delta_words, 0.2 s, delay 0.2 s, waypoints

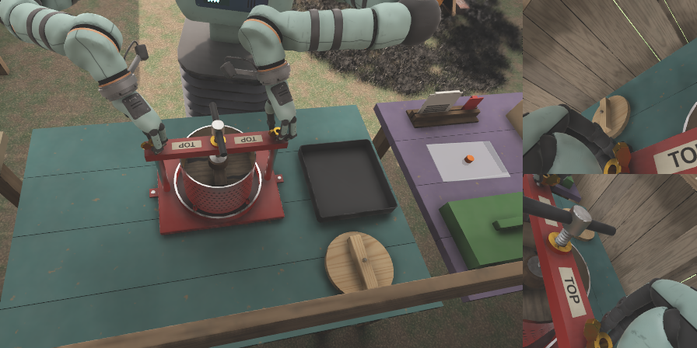R -155 562 404, 1 100 0, 69 -1 -72, 13, tips 14 24 104, 17 49 105, 3 50 105. L 91 564 449, 1 100 0, -58 1 81, 12, tips 13 -26 104, 17 -49 105, 3 -52 105. Base. Camera 775, 9 85 52, 99 -10 0

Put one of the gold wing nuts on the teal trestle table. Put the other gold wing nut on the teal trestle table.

R left 20 up 20 away 10 ccw 5 close 12t500511497i500493498m500495498 L right 10 up 20 away 10 ccw 3 close 11t501489497i500508497m500506498 B500500500
